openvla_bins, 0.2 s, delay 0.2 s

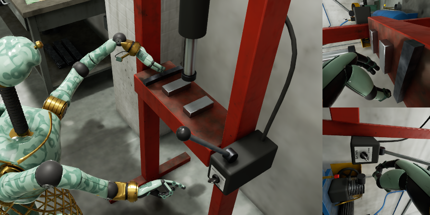R 36 293 1112, 77 64 5, 64 -77 -1, 0, tips 27 66 79, 24 92 102, 4 34 53. L -13 -176 1524, 63 23 74, -56 -53 64, 47, tips 12 -10 105, 18 -69 106, 3 -69 105. Camera 981, 1 -73 -68

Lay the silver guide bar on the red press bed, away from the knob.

128 128 128 128 128 128 0 128 128 128 128 128 128 128 128 128 123 121 118 128 128 128 164 128 128 128 128 128 128 128 128 128
